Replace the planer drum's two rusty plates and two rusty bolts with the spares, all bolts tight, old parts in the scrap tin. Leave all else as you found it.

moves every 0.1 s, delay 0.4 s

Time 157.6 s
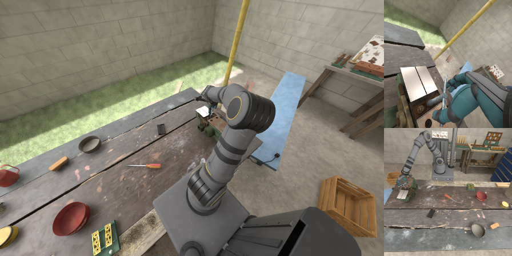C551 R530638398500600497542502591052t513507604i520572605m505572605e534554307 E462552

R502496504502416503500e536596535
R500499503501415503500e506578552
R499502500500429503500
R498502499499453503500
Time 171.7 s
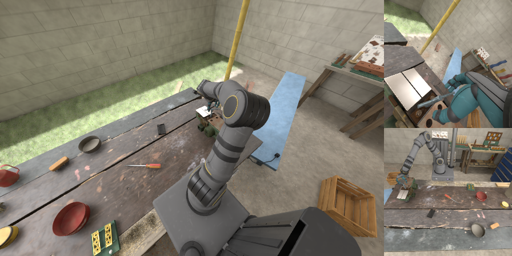C551 R531633398498600499581502559052t513507604i520572605m505572605e532555311 E462552

R496514498498541499500
R497514498
hold
hold
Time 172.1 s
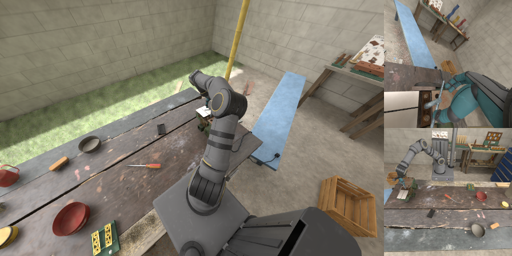C551 R530632398498600502596502474052t513507604i520572605m505572605e527567329 E462552

hold
hold
hold
R501500500500476500500
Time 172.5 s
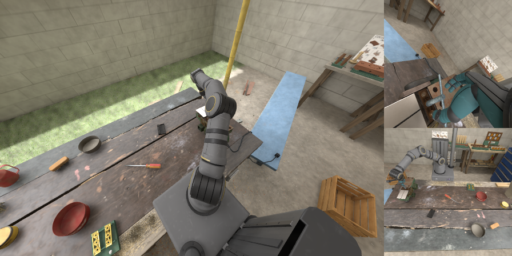C551 R530636398500600501581501442052t513507604i520572605m505572605e524576335 E462552

R501500500500451500500e511466472
R502499500500430499500
R502498499500420499500
R501498499500416499500e516454442
